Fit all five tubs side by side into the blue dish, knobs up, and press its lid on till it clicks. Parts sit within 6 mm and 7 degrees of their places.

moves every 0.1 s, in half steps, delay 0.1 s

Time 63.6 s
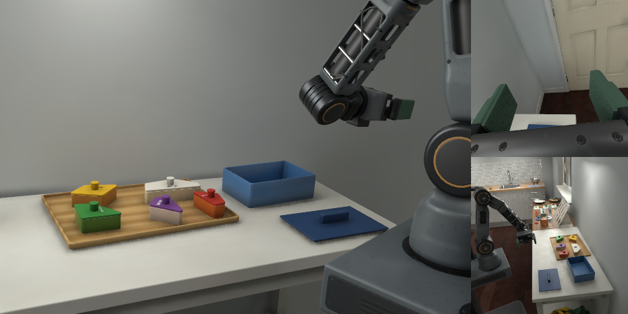C516 R581544517580508559559507419094e581474452

hold
B497500504
B490500515
B480499532
B471499549
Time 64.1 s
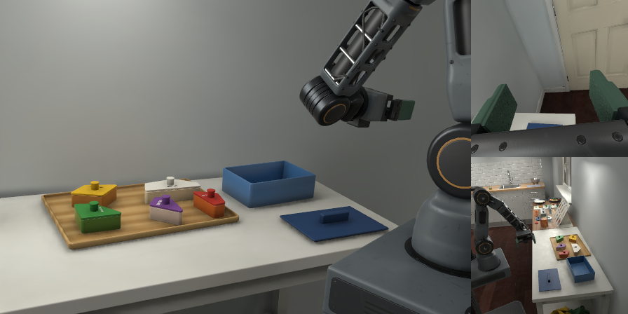C516 R581544515579508561561507421094e582474451

R500500497 B463498560
R498500499 B457497568
B453497574
B452497574
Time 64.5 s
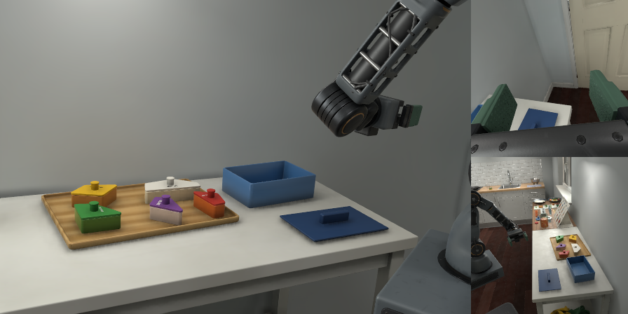C516 R579544497564508576576507435094e593474434

B454497572
B458497567
B464498556
B471499543
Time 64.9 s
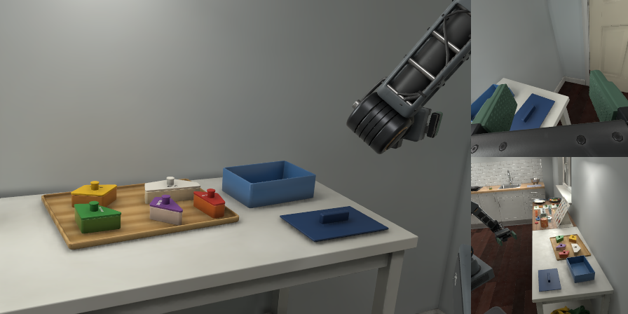C516 R581544480548508587587507451094e607474421

B481499529
R497500503 B491499515
B504500511
R500500503 B521500522
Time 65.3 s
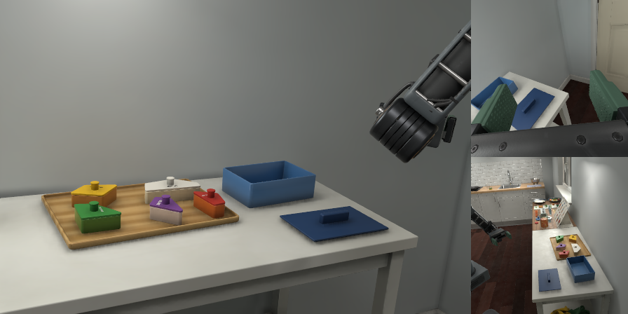C516 R582543475543508590590507456094e611474418

R497502500 B537501541
B549502557
R497500497 B554503564
B552503561
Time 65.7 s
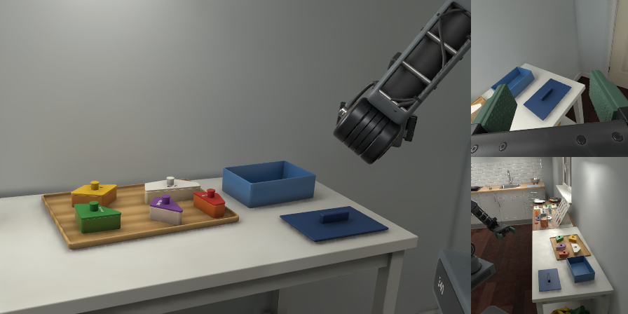C516 R560544472532508594594507467094e599474418

B544502551
B531501533
B514500514
R506500502 B504500499
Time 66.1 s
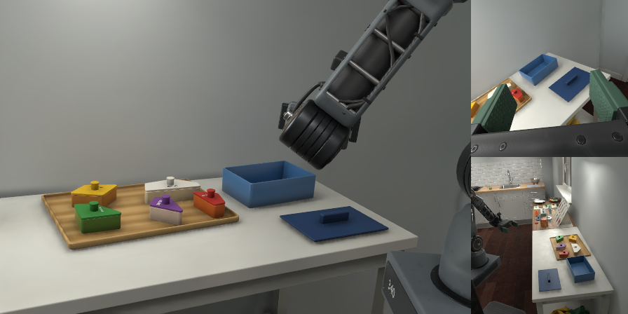C516 R535544463520508598598507480094e579474415

B501500486
B505500475
R496500502 B508500466
B510500458
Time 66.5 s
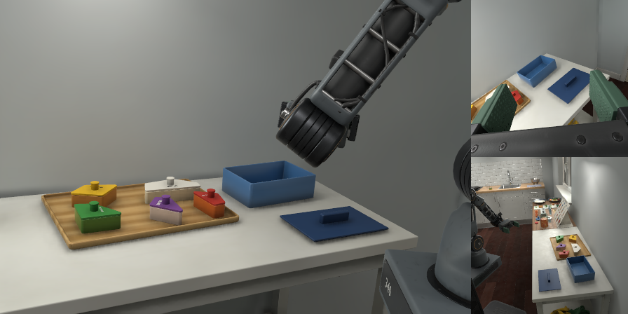C516 R537544468525508596596507474094e577474417

B511500452
B513500444
B515499437
B517499430
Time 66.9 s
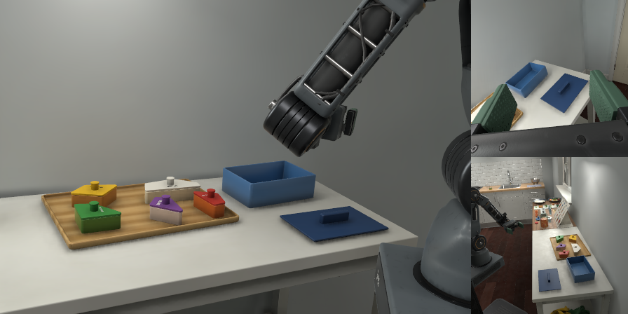C516 R541544479540508591591507459094e573474423

B518499427
R502500501 B519499422
B520499418
B520499416
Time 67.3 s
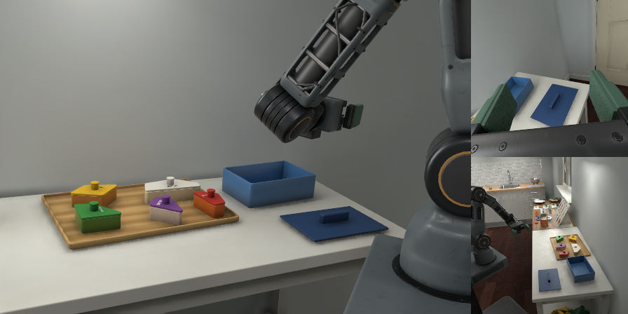C516 R550544494559508580580507440094e568474432

B521498414
B521498413
B521498415
B519498419
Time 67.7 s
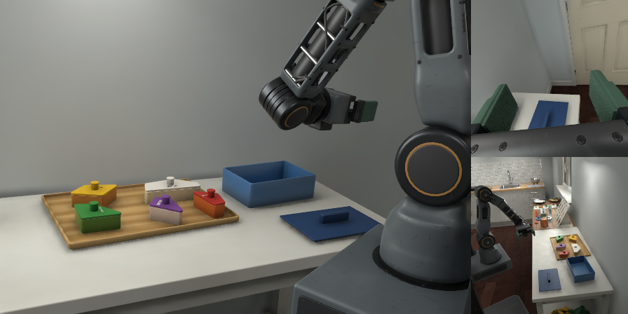C516 R562544508577508563562507422094e564474443

B519498422
B518498424
B517499430
B516499436
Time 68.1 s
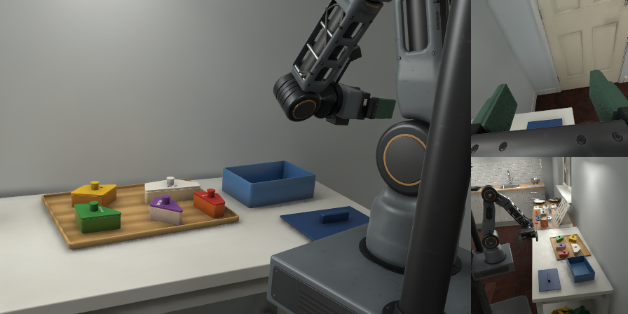C516 R576544517589508544544507410094e564474453

B515499441
B512499448
B510499457
B508499466
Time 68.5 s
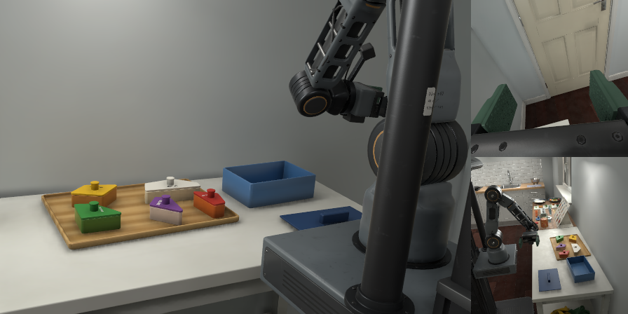C516 R586544521595508531531507405094e565474459

R497500500 B506499475
B504499484
B502499492
hold
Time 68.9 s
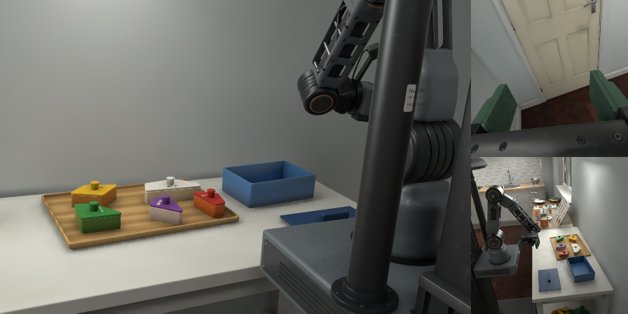C516 R590544523597508525524507403094e565474463

R500500500
hold
hold
R479500514500490503460 B500500500
R453502529502480507460
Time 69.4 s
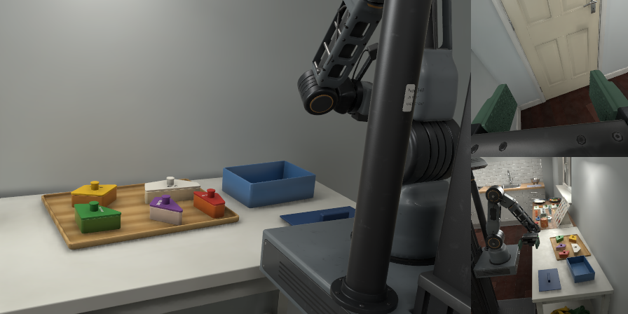C516 R590544523596509525525507403094e565474463

R422504548503466513460
R401508559500456518500
R383510562496448520460
R370514559494444521460
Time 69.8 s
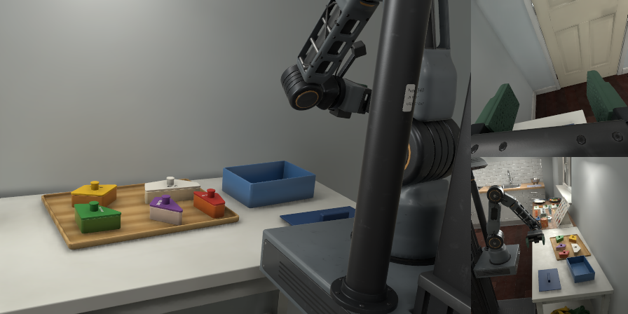C516 R573545533585517549548512413079e562474462

R360520551491440521466
R359524537486440520500
R358530519483438517500
R355538501480438515500
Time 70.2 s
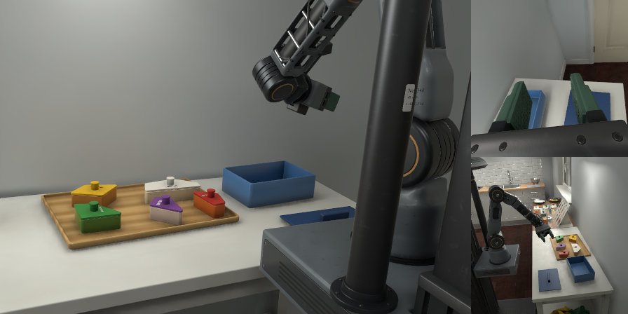C516 R548548542560530574574515434047e560474462

R363544479481442510500
R367550464481446508500
R372554455481452505500
R372554455480454502500
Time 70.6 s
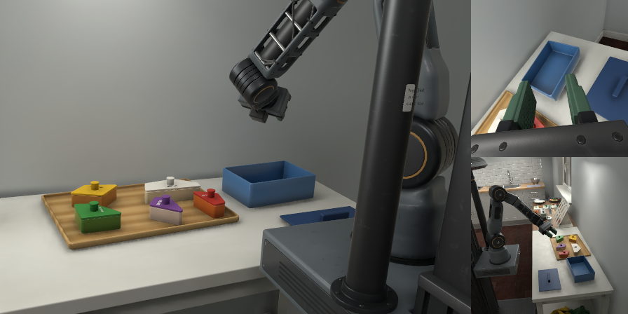C516 R519557539524544586593515467040e556475461

R374554459483456499500
R375556460483458496500
R377556461484462495500
R375556463485462496500
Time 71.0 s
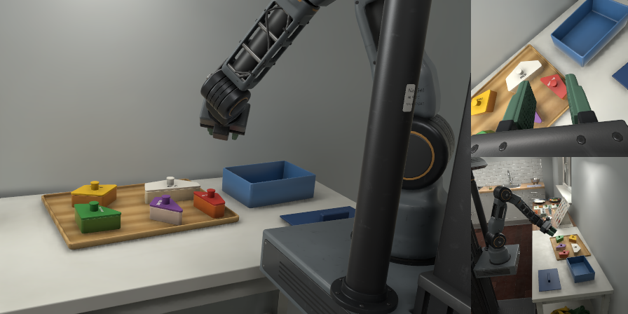C516 R493568531498555583599512495040e545478463

R377556464487464494500
R380554464488464493500
R383554464489466491500
R383554467489466491500
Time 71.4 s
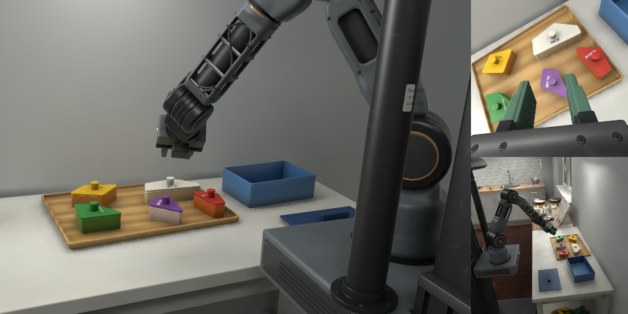C516 R464581522478564574597507522040e527488465

R384552468492468491500
R387552468492468491500
R400548470494472492500
R416538476494476492500
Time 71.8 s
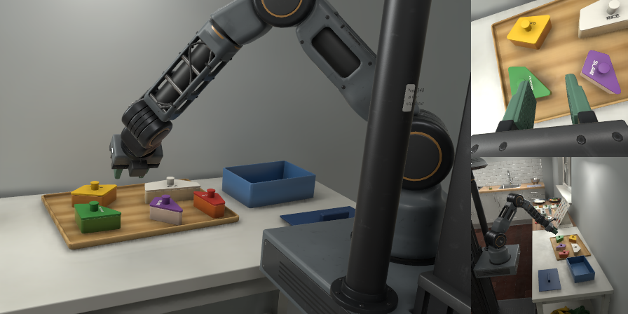C516 R441592516468570563590502543040e514500466

R439528484497482495500
R461518491498488496500
R481508495
hold
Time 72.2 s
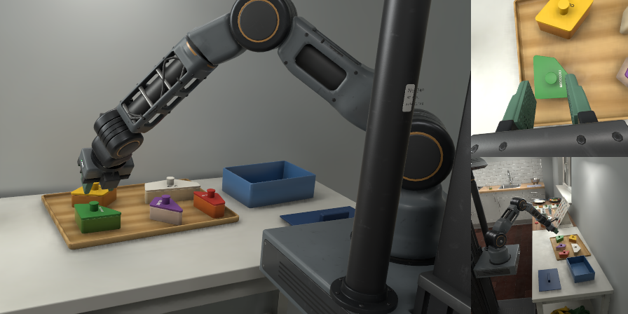C516 R429597512464573558585500553040e509507466

hold
hold
hold
hold
R496510515
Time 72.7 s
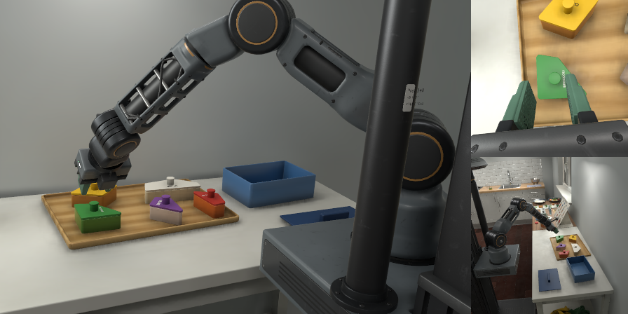C516 R429597512464573558585500553040e509507466

R491522526
R488538534
R489544530500498500495
R492544519
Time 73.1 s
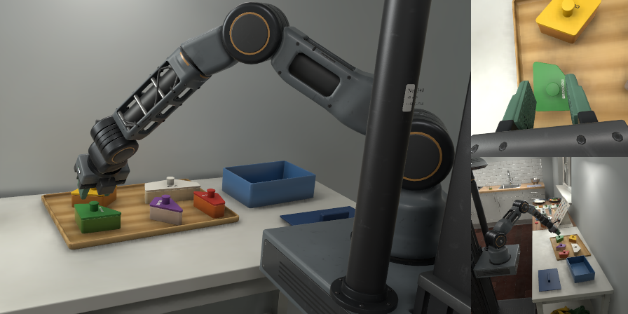C516 R427603518464573558585500553040e507511468

R497536507
R499520502
R502508501
hold
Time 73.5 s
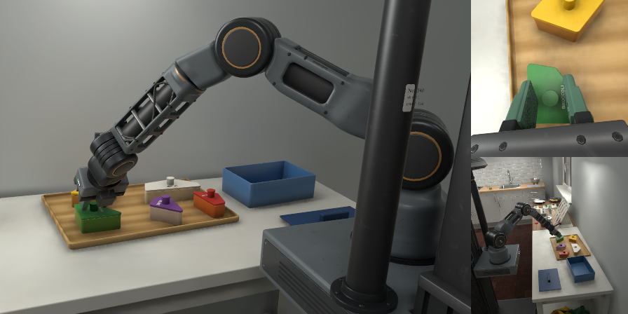C516 R426609519464573557584500554035e505517470

R500500500500500500494
hold
R500500500500500500494
hold
